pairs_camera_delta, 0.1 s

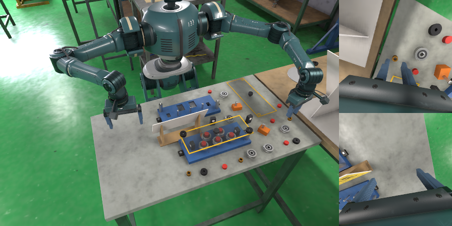R -175 40 890, 5 69 72, -99 15 -8, 110. L 563 -1 1016, 4 69 73, -87 38 -31, 32. Base. Camera 1656, -3 -69 -72

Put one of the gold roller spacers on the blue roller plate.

L: position x=+1 y=+6 z=+5 rotation rx=+0.0 ry=+0.0 rz=+0.0 | base forward=+0 left=+0 turn_left=+0.0
